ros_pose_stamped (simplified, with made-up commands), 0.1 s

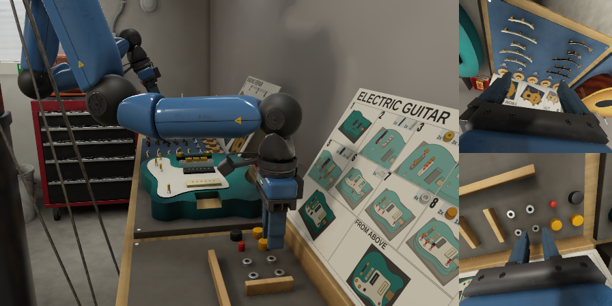R 433 -485 922, 0 0 -100, 20 98 0, 28. L 352 286 1056, 37 0 -93, 0 100 0, 94. Base. Camera 151 -1036 1260, 32 90 -28, 94 -33 1
right_pose: {position: {x: 0.4329, y: -0.4848, z: 0.9218}, orientation: {x: -0.100, y: -0.995, z: 0.000, w: 0.002}}
right_gripper: {position: 0.0276}
left_pose: {position: {x: 0.3523, y: 0.2857, z: 1.0562}, orientation: {x: 0.001, y: 0.982, z: -0.001, w: 0.190}}
left_gripper: {position: 0.0940}
base: {forward: 0.0000, left: 0.0000, turn_left: 0.000}

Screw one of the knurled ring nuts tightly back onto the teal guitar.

right_pose: {position: {x: 0.4330, y: -0.4849, z: 0.9185}, orientation: {x: -0.104, y: -0.995, z: 0.000, w: 0.002}}
left_pose: {position: {x: 0.3522, y: 0.2862, z: 1.0561}, orientation: {x: 0.001, y: 0.982, z: -0.001, w: 0.190}}
base: {forward: 0.0001, left: 0.0002, turn_left: 0.000}
